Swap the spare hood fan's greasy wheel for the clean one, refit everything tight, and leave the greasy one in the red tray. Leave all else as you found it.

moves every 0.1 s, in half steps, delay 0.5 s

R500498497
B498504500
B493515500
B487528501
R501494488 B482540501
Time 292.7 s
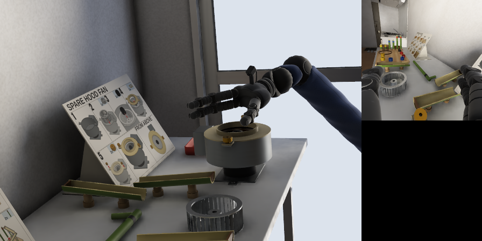C515 R520596635428514432431496572152t500408677i515590678m485590678e653661718

B478548501
B476552501
B477551501
B480546500
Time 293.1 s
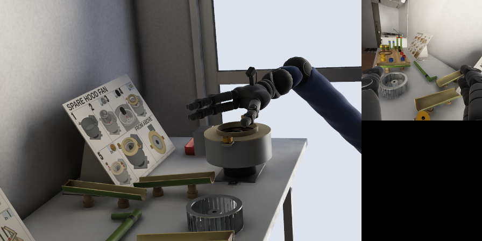C515 R519597629428514432431496572152t500408677i515590678m485590678e652661711

B484535500
B490522501
hold
R502500501
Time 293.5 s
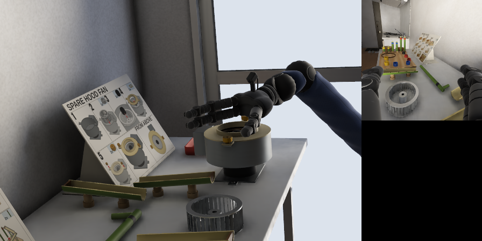C515 R517596604429514431430496572152t500408677i515590678m485590678e650661688

hold
hold
hold
hold
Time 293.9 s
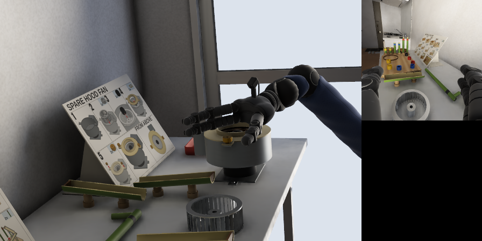C515 R516596593428514432430496572152t500408677i515590678m485590678e649661677

hold
R505498511523506499500t500501500i500499500m500499500
R507496522543512498500t500510500i500490500m500490500
R508494527553512498500t500512500i500488500m500488500
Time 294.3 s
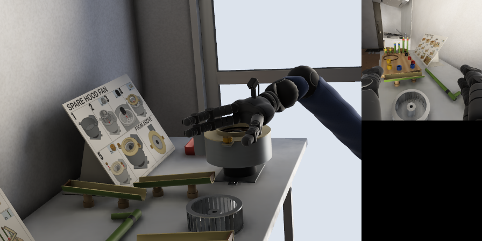C515 R516596593429514431430496572152t500408677i515590678m485590678e649661677

R509498526554510497500t500511500i500489500m500489500
R507496525553508494500t500508499i500490499m500490499e436406548
R505496523552506493500t500507500i500489500m500489500e427406537
R505496521549504493500t500506500i500489500m500489500
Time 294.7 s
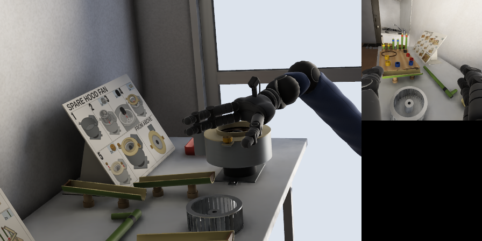C515 R517596596426524437434485573152t500411677i515588679m485588679e646653684

R506494516539502493500t500506500i500489500m500489500e457402536
R505494513533500492500t500507500i500489500m500489500e476392544
R504496512530500492500t500507500i500489500m500489500e489382546
R502496511529500494500t500508500i500489500m500489500e497380542
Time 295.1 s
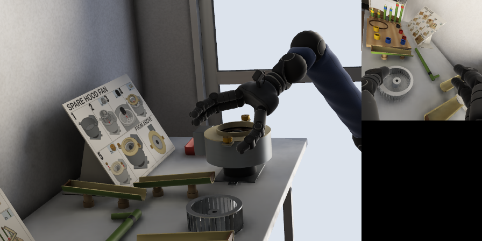C515 R518597602423546456437460567125t500424677i515572678m485572678e634633694

R503496510527498492500t500509500i500488500m500488500e501384537
R505498511527496492500t500509500i500488500m500488500e499388526
R505498511526496491500t500509500i500488500m500488500e499392522
R503496510526498491500t500509500i500488500m500488500e496390517
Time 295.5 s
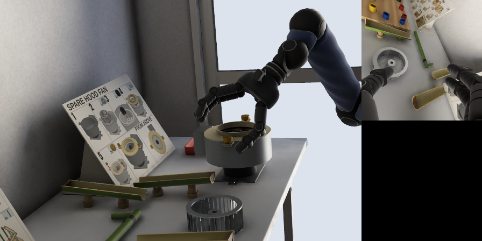C515 R519597606425559470436447555105t500432677i515559678m485559678e627610703

R503496510526496491500t500509500i500488500m500488500e496388509
R504496512527494490500t500510500i500488500m500488500e495392504
R505498513525494489500t500511500i500489500m500489500e497392498
R504498512526494487500t500512500i500494500m500494500e492392494
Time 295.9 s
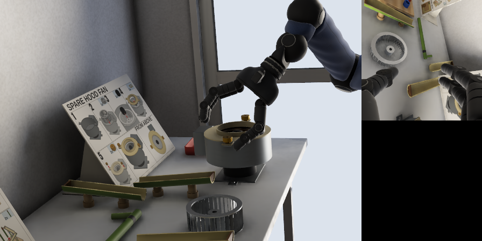C515 R519598609428567482432440542081t500442677i515546678m485546678e626585708

R504496512526494487500t500512500i500496500m500496500e490398490
R502494514528492485500t500513500e490396486
R504500518528488481500t500505499i500495499m500495499e492394477
R503498520531486478500t500502500i500499500m500499500e488390472
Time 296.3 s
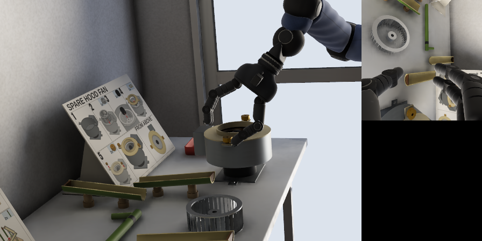C515 R520598612434574493427438528056t500454677i515532678m485532678e623561709

R504496525533482474500t500505499i500497499m500497499e487388464
R505498535535476464500t500514497i500492498m500492498e485382455
R508498545534468455500t500502500i500501500m500501500e490384451
R507498549525464451500t500499501e500390451
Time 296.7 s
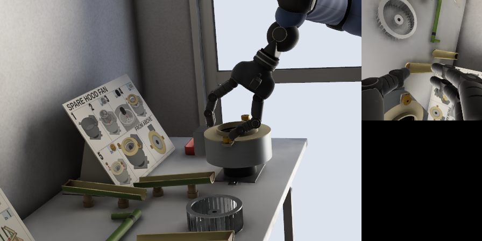C515 R521599616442581504419442510038t500468677i515528678m485528678e620537705

R507500552510462451500e512400455
R507500556497464452500e519414462
R506500553486468458500e521434471
R506500551477472467500e522452479
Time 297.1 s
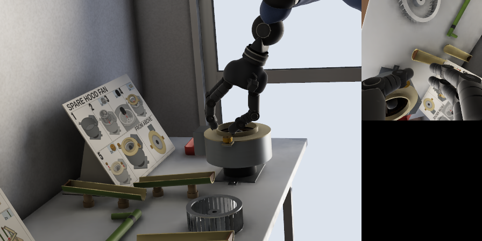C515 R522599625461591517408464482024t500476675i515522677m485522677e617512696

R505498538479480478500e516470487
R502496518e506488495
R502498501497498498500
R501498496500500500500
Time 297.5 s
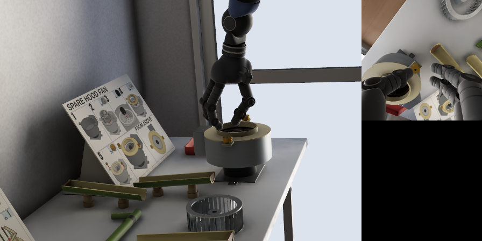C515 R524600636490599510410495457033t500471677i515527678m485527678e620493687

hold
hold
hold
R502496494
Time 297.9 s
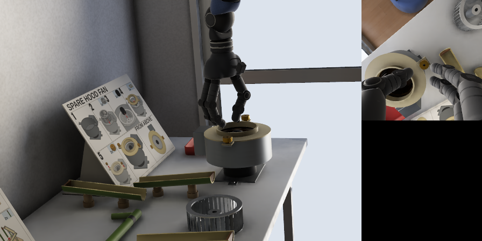C515 R525601641500600499414500449033t500471677i515527678m485527678e623489685

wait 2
R501496496
hold
Rt500502499i500499500m500499500
R500508497
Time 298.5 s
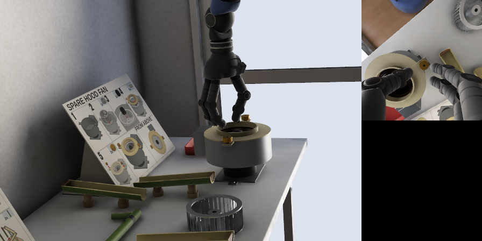C515 R525601641500600500414500449033t500471677i515527678m485527678e623489685

R500520497t500501500
R500530497
R499536494e485518504
R499536494
R501532496
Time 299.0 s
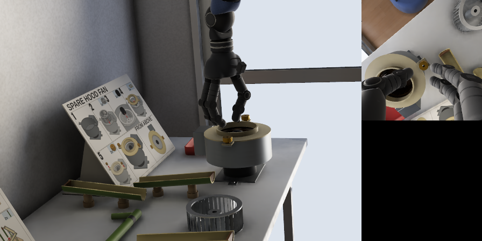C515 R525601641500600500414500449032t500472676i515526678m485526678e622489685

R502524497
R502518497
R500514497
R500510497
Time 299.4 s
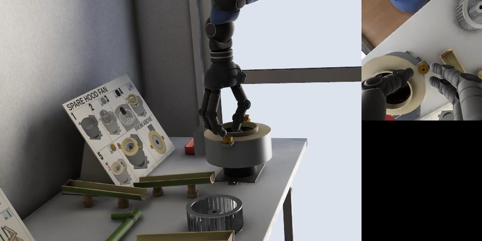C515 R524609640500600500414500449031t500472677i515526678m485526678e619492686

R500512497
hold
hold
R502500494499536502500e504510508
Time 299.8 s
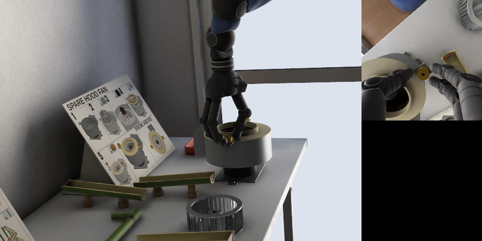C515 R525613640500600500414500449031t500472676i515526678m485526678e618495687

R503492492500570503500t500505499i500496499m500496499
R503490492500586503500t500511497i500491498m500491498
R503492492500586503500t500513495i500489497m500489497e507518515
R502496494499586502500t500497501i500502501m500502501e502516511
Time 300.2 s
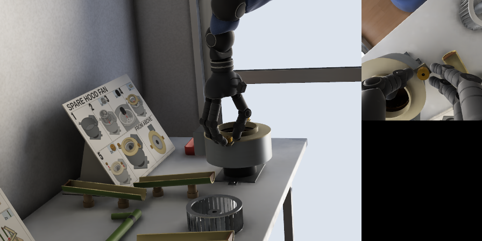C515 R525613640501600501414501449031t500472676i515526678m485526678e617495686

R499496494499578502500t500494503i500501502m500504502
R501496496500546500500t500499501i500501501m500499500
Rt500513496i500490497m500490497
R501498496500498500500t500523490i500483493m500482493
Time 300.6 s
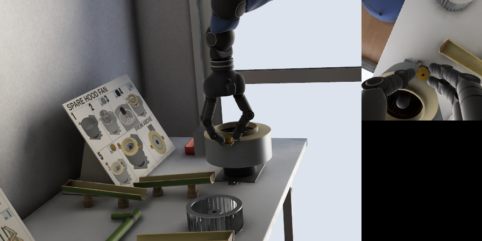C515 R525612640500600500400500504016t500481674i515519676m485519676e618497688

R500498497500494500500t500498502i500502501m500502501
R501496498t500504499i500498500m500495499
Rt500513495i500491497m500487496
Rt500516493i500489496
